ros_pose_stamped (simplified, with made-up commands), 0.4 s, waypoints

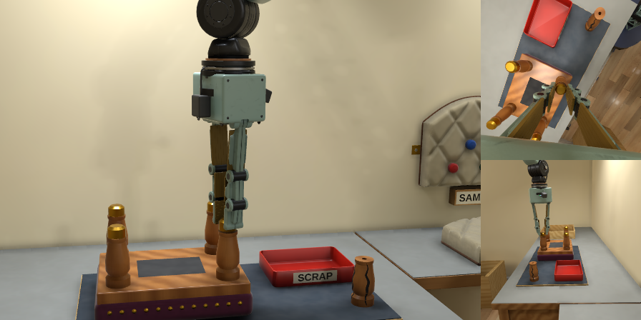R 728 -396 989, 0 0 -100, -31 95 0, 29. Base. Camera 896 626 1268, -18 -97 -18, -98 18 1
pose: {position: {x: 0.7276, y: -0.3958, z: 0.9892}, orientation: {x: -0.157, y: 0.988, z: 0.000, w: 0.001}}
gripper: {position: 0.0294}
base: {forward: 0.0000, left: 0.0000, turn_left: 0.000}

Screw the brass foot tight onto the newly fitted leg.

pose: {position: {x: 0.7276, y: -0.3957, z: 0.9891}, orientation: {x: 0.175, y: 0.985, z: 0.003, w: 0.002}}
gripper: {position: 0.0000}
